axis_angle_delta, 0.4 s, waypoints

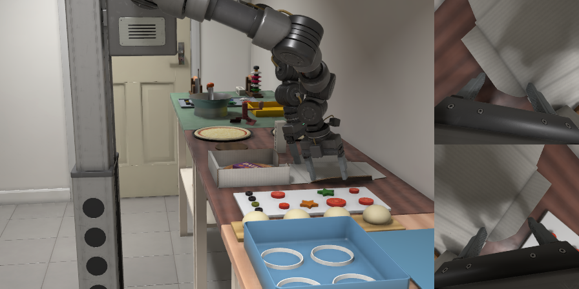R 561 -107 28, 28 6 -96, 78 -60 19, 88. L 546 122 27, 28 -3 -96, -70 -69 -19, 88. Base. Camera 111 -1696 539, 8 97 -25, 100 -8 0

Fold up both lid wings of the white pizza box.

right position: -0.5 3.2 -0.1; rotation: 0.37 -0.10 0.92 14.4; gripper: 8.5
left position: 0.0 -3.4 0.1; rotation: -0.35 -0.17 -0.92 14.3; gripper: 8.5
base: 0.0 0.0 0.0
